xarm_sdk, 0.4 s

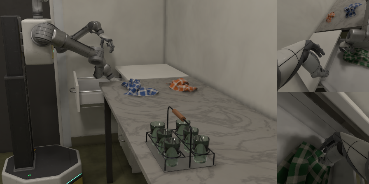R 600 224 649, -9 0 -100, 100 -2 -9, 25, tips 15 30 134, 26 72 135, 7 71 136, -11 43 71. L 567 435 973, 0 0 -100, -77 64 0, 60, tips 12 -13 134, 26 -89 135, 7 -89 135, -11 -44 71. Base. Camera 125 -2123 1319, 26 93 -26, 96 -27 0
right.set_servo_cartesian([600.5, 223.5, 649.3, -174.6, -0.1, 88.7])
right.set_gripper_position(204)
right.move_thumb(15.2, 30.3, 134.2)
right.move_index(25.6, 71.5, 135.0)
right.move_middle(6.6, 71.3, 135.5)
right.move_ring(-10.7, 43.2, 71.4)
left.set_servo_cartesian([567.0, 435.1, 973.2, -179.8, -0.1, -129.9])
left.set_gripper_position(489)
left.move_thumb(12.5, -13.1, 133.7)
left.move_index(25.7, -88.9, 135.1)
left.move_middle(6.8, -89.1, 135.2)
left.move_ring(-10.5, -43.5, 70.9)
base.move(0.0, 0.0, 0.0)

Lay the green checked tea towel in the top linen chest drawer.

right.set_servo_cartesian([573.6, 223.1, 725.6, -177.5, 0.0, 88.7])
right.move_thumb(14.6, 29.6, 133.9)
right.move_index(25.7, 72.3, 135.9)
right.move_middle(6.7, 72.0, 135.4)
right.move_ring(-10.7, 43.2, 71.5)
left.set_servo_cartesian([566.9, 434.7, 973.4, -179.9, 0.0, -129.9])
left.set_gripper_position(488)
left.move_thumb(12.9, -12.9, 133.8)
left.move_index(25.6, -89.0, 135.1)
left.move_middle(6.8, -89.2, 135.2)
left.move_ring(-10.5, -44.2, 70.4)
base.move(0.1, -0.1, 0.0)
